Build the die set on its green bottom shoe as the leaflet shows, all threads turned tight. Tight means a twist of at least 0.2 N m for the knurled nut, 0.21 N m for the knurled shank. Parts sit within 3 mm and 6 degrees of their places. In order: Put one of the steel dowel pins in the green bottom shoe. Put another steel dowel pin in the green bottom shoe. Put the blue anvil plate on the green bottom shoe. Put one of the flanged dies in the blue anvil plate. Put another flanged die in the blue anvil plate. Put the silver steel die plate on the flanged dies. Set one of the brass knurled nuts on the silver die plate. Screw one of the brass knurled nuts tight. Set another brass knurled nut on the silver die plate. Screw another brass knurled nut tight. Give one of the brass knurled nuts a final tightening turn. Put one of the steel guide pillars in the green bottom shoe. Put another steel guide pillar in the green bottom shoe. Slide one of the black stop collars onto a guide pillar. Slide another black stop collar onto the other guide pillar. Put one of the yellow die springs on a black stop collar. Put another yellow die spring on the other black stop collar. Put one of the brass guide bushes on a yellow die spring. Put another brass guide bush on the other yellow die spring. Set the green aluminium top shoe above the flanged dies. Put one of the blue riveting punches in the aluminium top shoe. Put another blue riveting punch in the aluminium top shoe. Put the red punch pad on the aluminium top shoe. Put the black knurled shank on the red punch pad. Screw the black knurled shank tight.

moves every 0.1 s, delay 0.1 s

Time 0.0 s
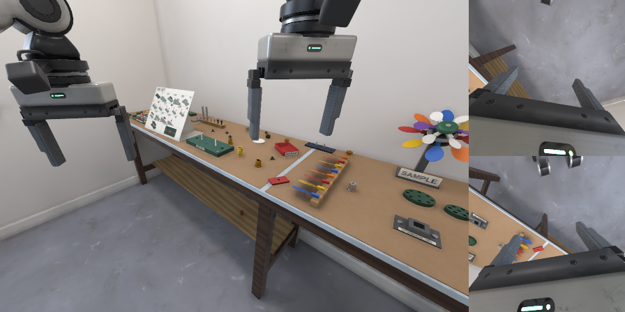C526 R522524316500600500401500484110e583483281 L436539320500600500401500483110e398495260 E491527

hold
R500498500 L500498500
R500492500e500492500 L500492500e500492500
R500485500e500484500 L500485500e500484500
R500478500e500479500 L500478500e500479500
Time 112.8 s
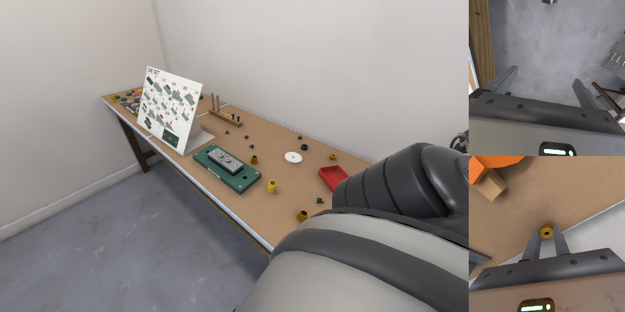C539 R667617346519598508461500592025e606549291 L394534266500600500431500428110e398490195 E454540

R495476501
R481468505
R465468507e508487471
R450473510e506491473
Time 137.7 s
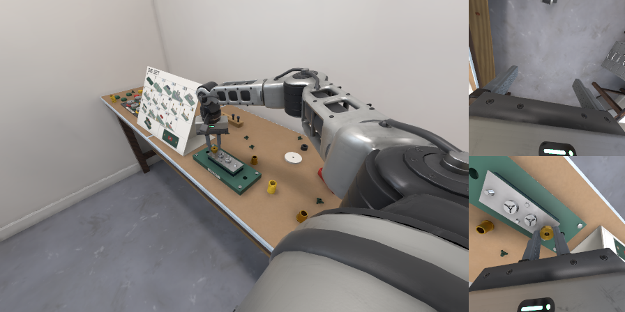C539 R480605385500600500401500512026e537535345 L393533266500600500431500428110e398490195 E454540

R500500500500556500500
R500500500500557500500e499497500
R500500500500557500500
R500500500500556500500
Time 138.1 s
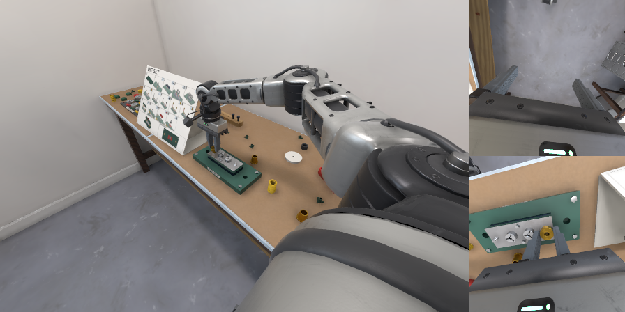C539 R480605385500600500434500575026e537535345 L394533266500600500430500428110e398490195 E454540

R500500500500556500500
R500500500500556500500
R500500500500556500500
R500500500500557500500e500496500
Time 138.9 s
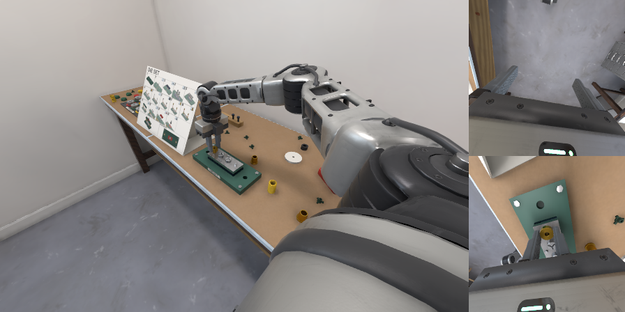C539 R480605385500600500581500558026e537534345 L393534266500600500431500428110e398490195 E454540

R500500500500557499500
R500500500500556499500
R500500500500556500500e499496501
R500500500500556500500
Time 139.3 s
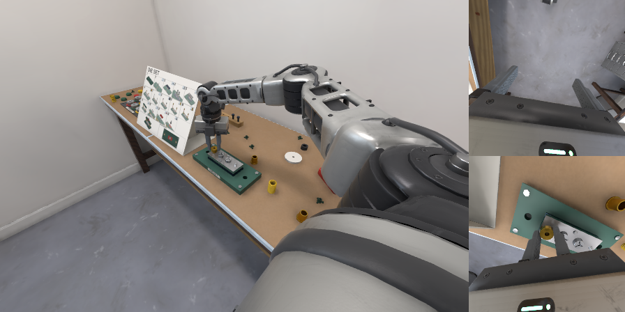C539 R479605385500600500598500478026e537534345 L393534266500600500431500428110e398490195 E454540

R500500500500556499500
R500500500500557499500
R500500500500557500500
R500500500500556500500
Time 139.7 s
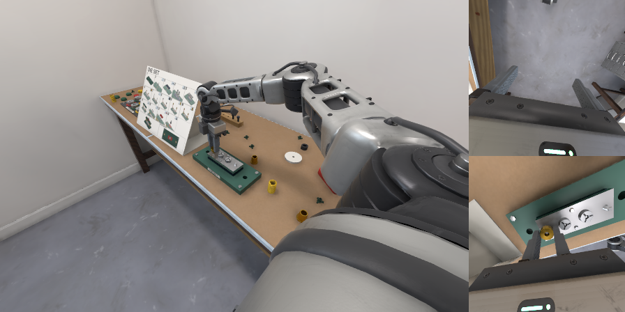C539 R479605385500600500549500413026e537533345 L393533266500600500431500428110e398490195 E454540

R500500500500552500500
R500500500500534500500
hold
hold
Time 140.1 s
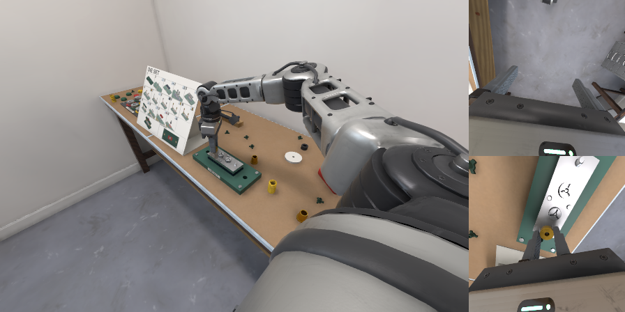C539 R480605385500600500482500402026e537532345 L393533266500600500431500428110e398490195 E454540

hold
R500500500500498500510
R500500500500493500500
R500500500500476500500
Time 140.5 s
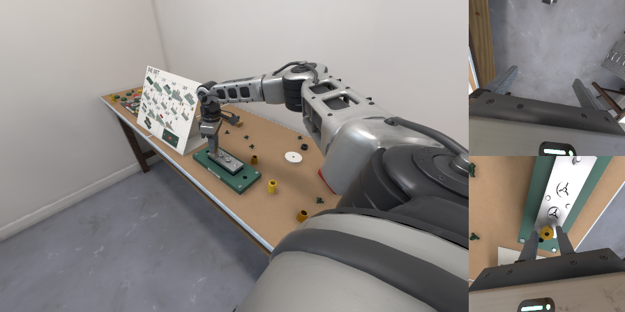C539 R479605385500600500482500402036e537532345 L394533266500600500431500428110e398490195 E454540

R500501500500459500500e499499501
R500501500500450500500
R500500500500448500500
R500500500500448500500
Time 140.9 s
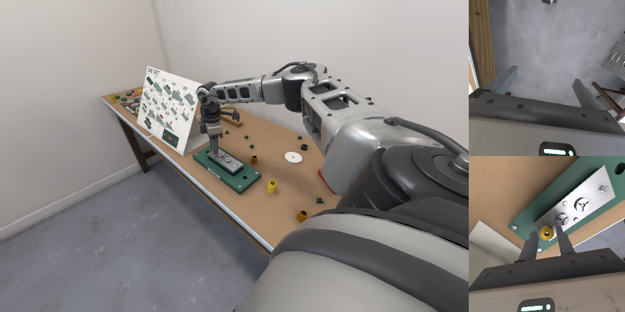C539 R479606385500600500541500409036e536533345 L394534266500600500431500428110e398490195 E454540

R500500500500448500500
R500500500500448500500
R501500500500448500500
R500500500500448500500
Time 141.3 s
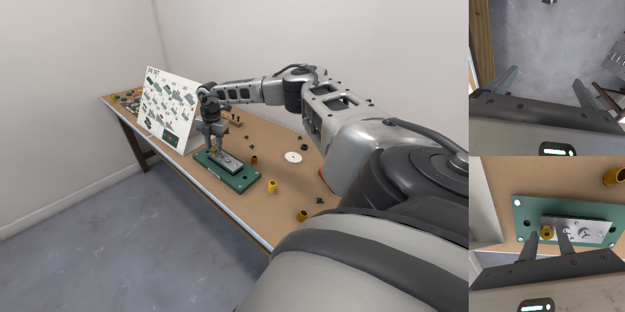C539 R480606385500600500593500464036e537534345 L393534266500600500431500428110e398490195 E454540

R500500500500447500500
R500500500500447500500e498497501
R500500500500448500500
R499499500500448500500
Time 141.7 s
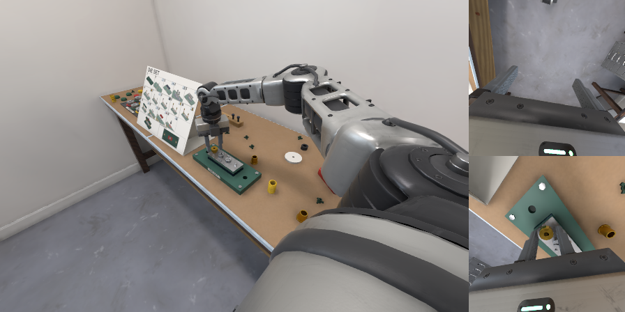C539 R480606385500600500592500540036e537534345 L393534266500600500431500428110e398490195 E454540

R500500500500448500500
R500500501500448500500
R500500500500448500500
R500500500500448500500
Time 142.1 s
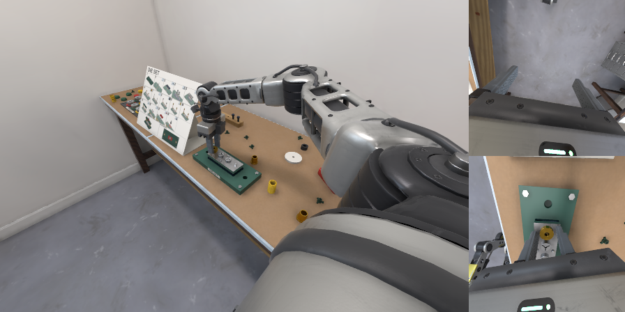C539 R480605386500600500538500593036e537534345 L393534266500600500431500428110e398490195 E454540

R500500500500448500500
R500500500500448500500
R500500500499448500500
R500500500499448500500
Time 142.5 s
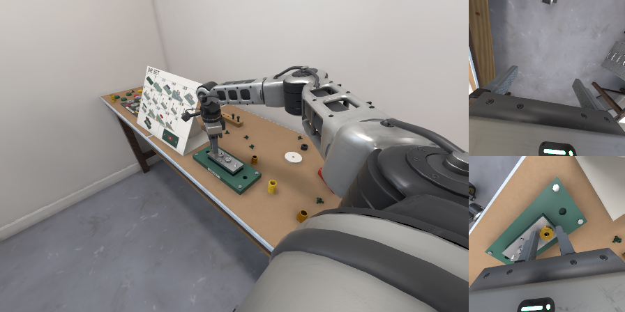C539 R479605385500600500462500593036e537535345 L394534266500600500431500428110e398490195 E454540

R500500500500448500500
R500500500500447500500e500498500
R500500500500451500500
R499500500500468500500
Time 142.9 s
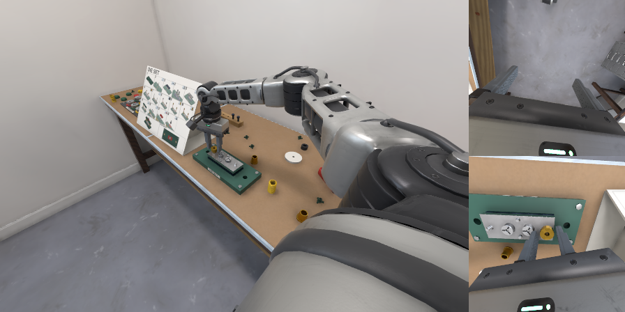C539 R480605386500600500408500540036e537535345 L393533266500600500431500428110e398490195 E454540

R500500500500486500464
R500500500500499500500
R500500500500509500500
R500500500500527500500
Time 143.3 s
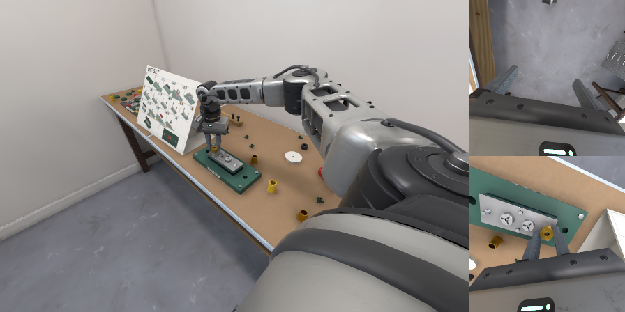C539 R479605385500600500403500526026e537535345 L393533266500600500431500428110e398490195 E454540

R500500500500544500500
R500500500500553500500
R500500500500554500500
R500500500500554500500e500497500
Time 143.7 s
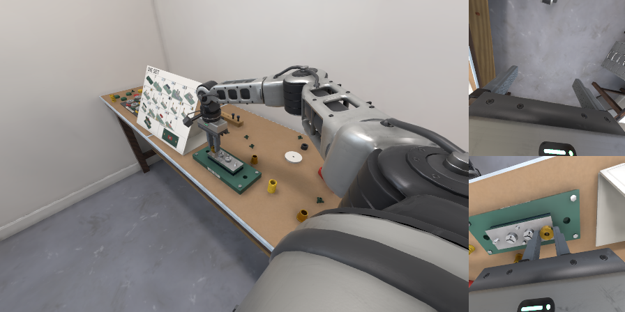C539 R480605385500600500436500577026e537535345 L394533266500600500431500428110e398490195 E454540

R500500500500554500500
R500500500500554500500
R500500500500554500500
R500500500500554500500
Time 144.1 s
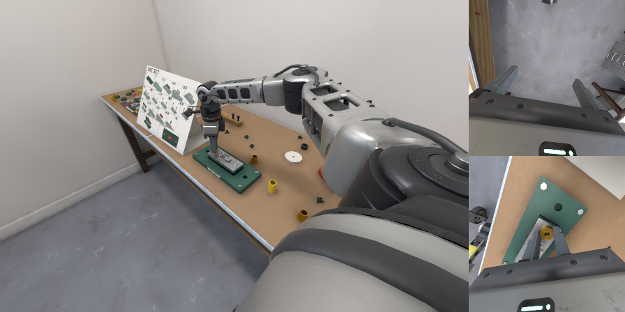C539 R480605385500600500511500599026e537534345 L394533266500600500431500428110e398490195 E454540

R500500500500554500500
R500500500500554499500e498497500
R500500500500554499500
R500500500500554500500
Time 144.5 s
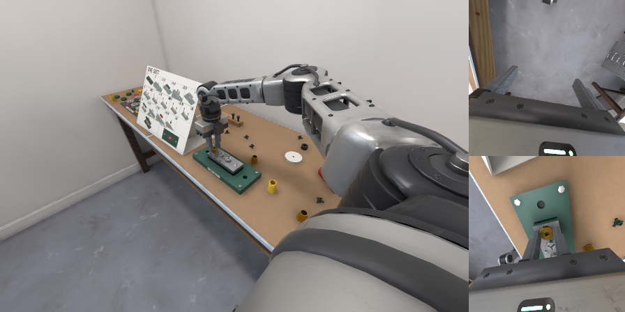C539 R480605385500600500579500561026e537534345 L394533266500600500431500428110e398490195 E454540

R500500500501554500500
R500500500500554499500
R500500500500554500500
R500500500500554500500e499495501
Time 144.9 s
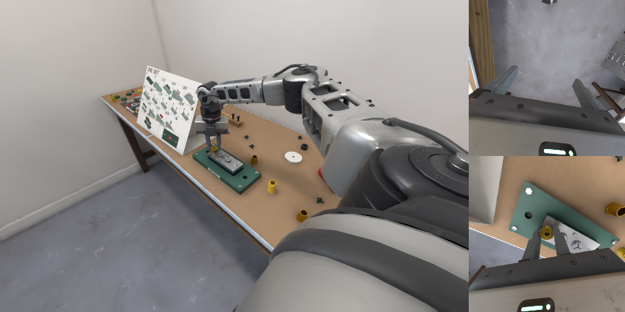C539 R479605385500600500599500486026e537534345 L393533266500600500431500428110e398490195 E454540

R500500500500554499500
R500500500500554500500
R500500500500550500500
R500500500500532500500
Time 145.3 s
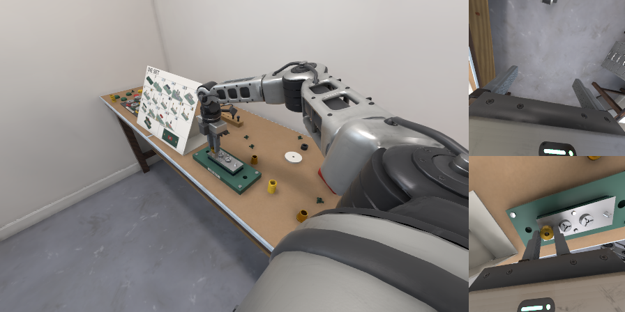C539 R479605385500600500559500420026e537532345 L393533266500600500431500428110e398490195 E454540

hold
hold
R500500500500500500500
R500500500500500500510
hold
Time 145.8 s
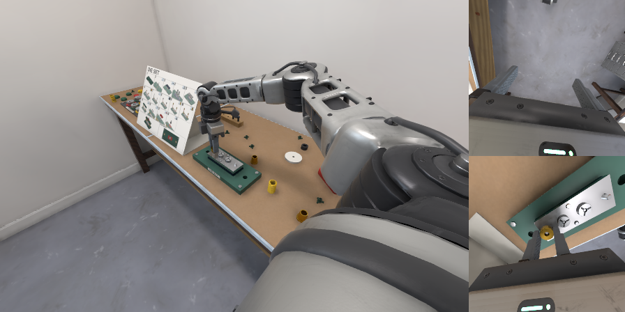C539 R479605385500600500543500410026e537532345 L393533266500600500431500428110e398490195 E454540

hold
hold
R500499500
R501493500500497500500
R504486500500493500500
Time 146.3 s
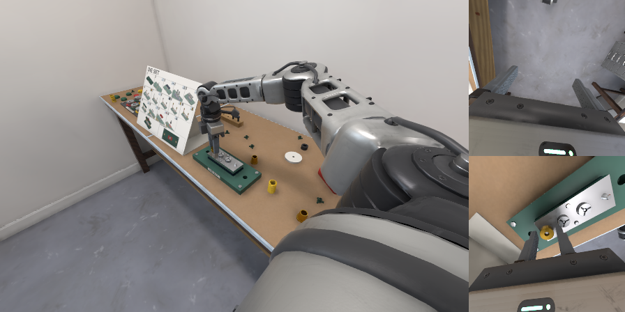C539 R479605385500600500544500410036e537532345 L393533266500600500431500428110e398490195 E454540

R514483501500485500500
R526484501500476500509
R540485501500468500500
R550484501500463500500
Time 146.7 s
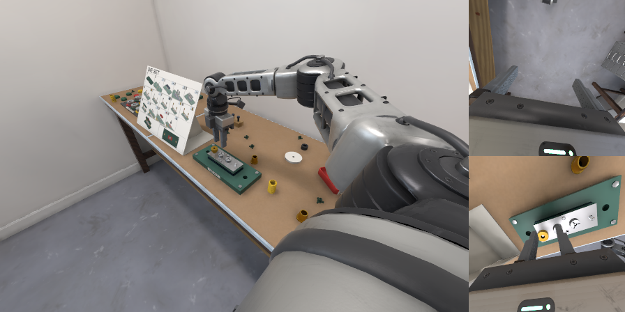C539 R488598386500600500567500425045e543530344 L394533266500600500431500428110e398490195 E454540

R556486501500462500500
R558489502500461500500
R560492502499461499500
R562495502500461499500
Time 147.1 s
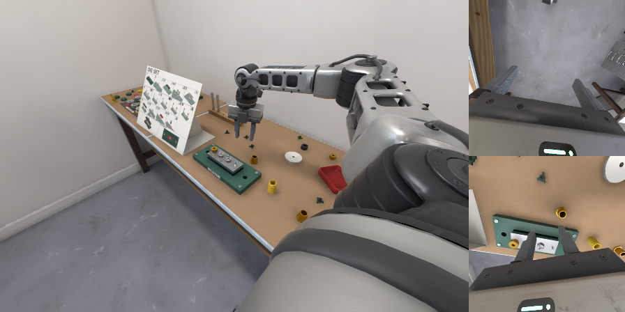C539 R512593386499600500596501473045e564529340 L393533266500600500431500428110e398490195 E454540

R562498501500460500500
R562501501500460500500
R562504502500461499500
R563506502500461499500
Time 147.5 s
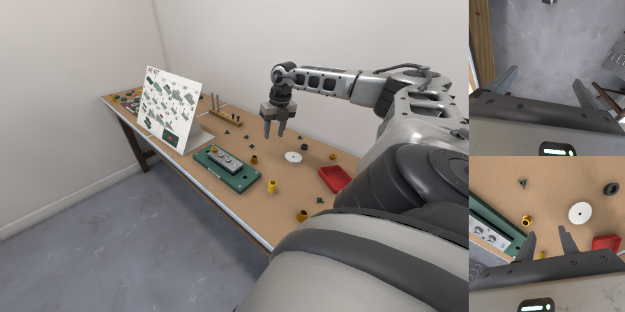C539 R542592387500600500593500537045e583533328 L393533266500600500431500428110e398490195 E454540

R563509502500460500500
R562512501500460500500
R561515501500460499500e514506484
R560518502500460499500e510505487
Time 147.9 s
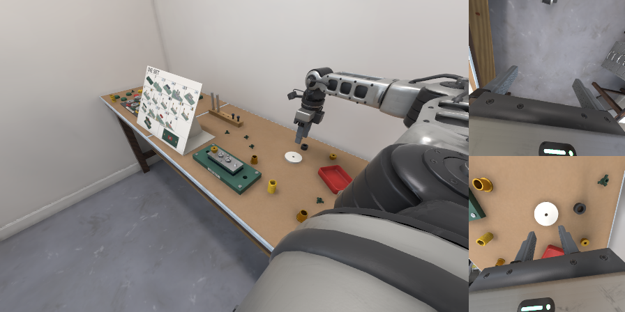C539 R569597388500600500557500582045e592534320 L393533266500600500431500428110e398490195 E454540

R559521502500461500500e506505493
R556522502500461500500
R550524501500462500500
R542524501500465500500
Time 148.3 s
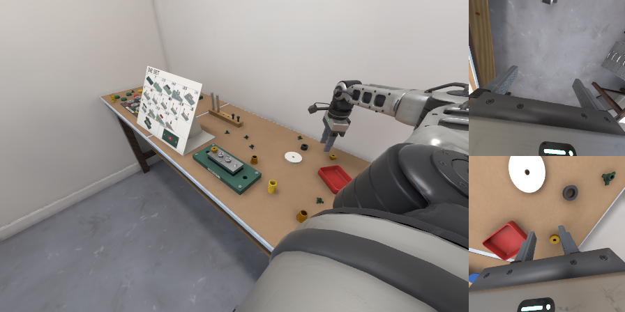C539 R593607388499600500503500600045e593536318 L393534266500600500431500428110e398490195 E454540

R529518501500473499500
R515511501501481499500
R506506500501490500500
R502502500500497500500
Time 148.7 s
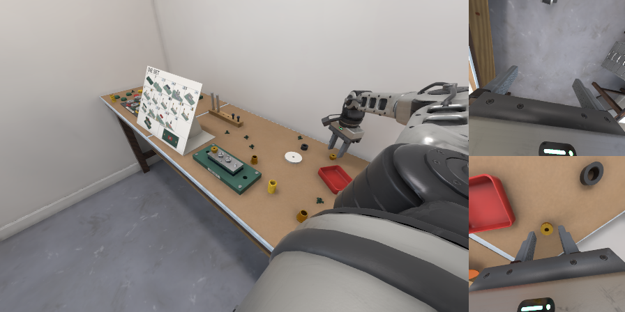C539 R602613389500600500475500597045e591536320 L393534266500600500431500428110e398490195 E454540

hold
hold
hold
hold
R499507500
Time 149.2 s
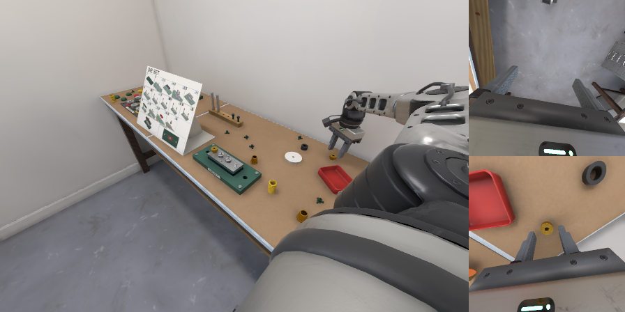C539 R602613389500600500474500596045e591536321 L393533266500600500431500428110e398490195 E454540

R499512500
R499511500
R500506500
R500503500
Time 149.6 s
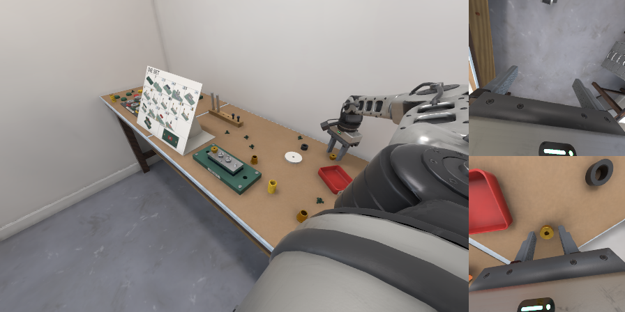C539 R601617389500600500474500597045e590536322 L394534266500600500431500428110e398490195 E454540

hold
hold
R500500500500499500460
R500500500500499500460
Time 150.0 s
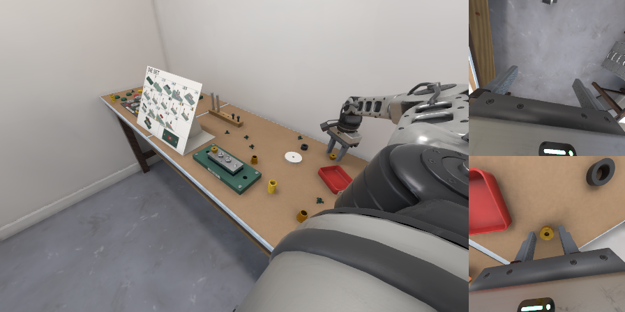C539 R601617389500600500474500596045e589536323 L394534266500600500431500428110e398490195 E454540

R500500500500500500467
hold
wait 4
R499489499500498500500
R495478499500494500500
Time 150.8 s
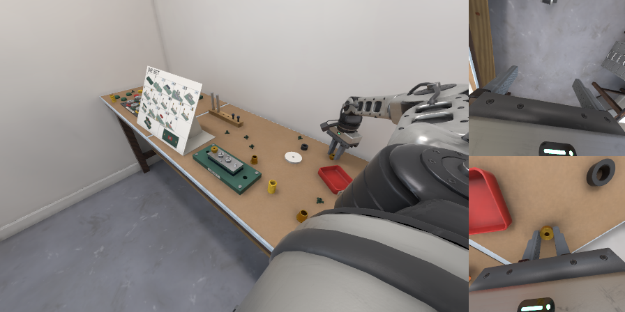C539 R601617389500600500473500596026e589536323 L393533266500600500431500428110e398490195 E454540

R483471496500486500500
R469469493499478500500
R456471490500472500500
R446476488500469500500
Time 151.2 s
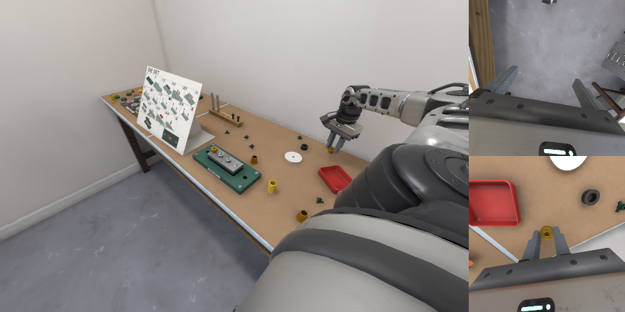C539 R594606387500600500455500589026e595536316 L393533266500600500431500428110e398490195 E454540

R441482486499468500500
R439486486499468500500
R438490486499468501500
R438493485499468501500
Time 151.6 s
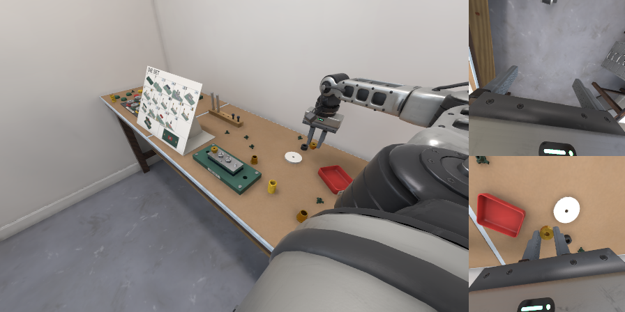C539 R570597381501600500419501559026e596535315 L393534266500600500431500428110e398490195 E454540

R438496485500469501500
R438498486500469501500
R438500486499468500500
R438502486499468500500
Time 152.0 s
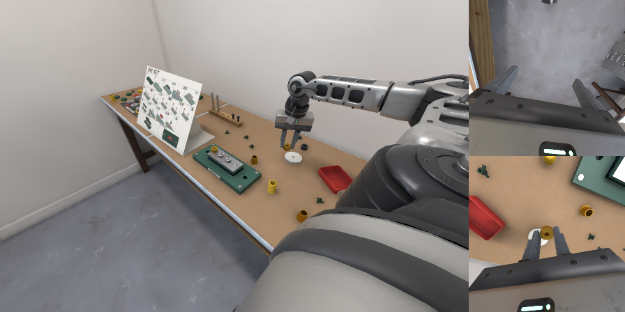C539 R543595375500600500401500515026e591533321 L394533266500600500431500428110e398490195 E454540

R438503486500468500500
R439505485500468501500
R443507487500468501500
R450507488500470501500e466498521
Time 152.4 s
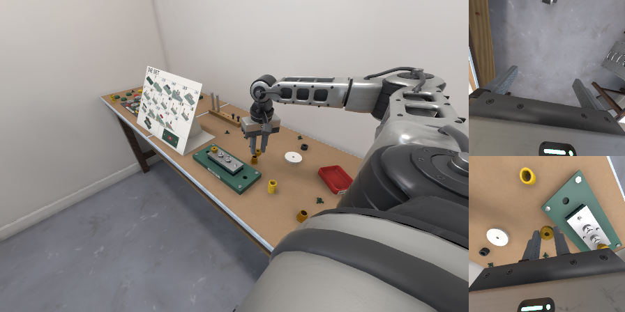C539 R516597369500600500406500467026e578533332 L394533266500600500431500428110e398490195 E454540

R465505492500476500500e474498514
R481503496500484500500e485499508
R493502499500492500500e494500504
hold
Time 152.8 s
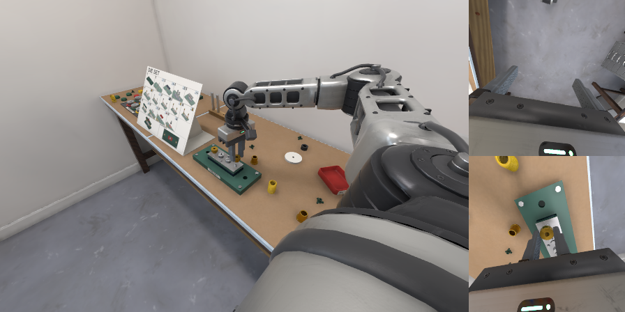C539 R501599365501600500423500436026e566533339 L393534266500600500431500428110e398490195 E454540

hold
hold
hold
R501503499500493500500
R501507499500488500500
